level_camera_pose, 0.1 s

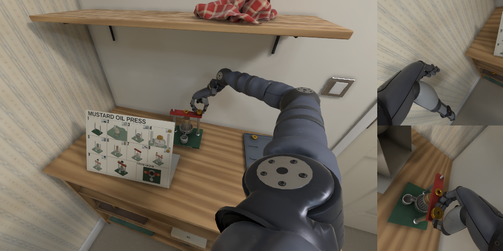R 57 476 667, 1 100 0, -91 1 42, 24, tips 14 27 124, 24 67 125, 6 66 124, -10 40 61, -21 40 55. L -543 241 75, 0 100 0, 73 0 -68, 96, tips 15 12 123, 21 -106 124, 4 -106 125, -13 -107 122, -28 -104 102. Base. Head -47 41. Camera 669, 0 66 75, 100 0 0
R514619417501600500409501542024t500500500i500500500m500500500r500500500l500500500 L364560269500600500573500432096t500500500i500500500m500500500r500500500l500500500 B500500500 E500500

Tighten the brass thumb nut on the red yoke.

R514619417500600499427501569009t503519494i499490497m499491497r500500497l500500498 E501500
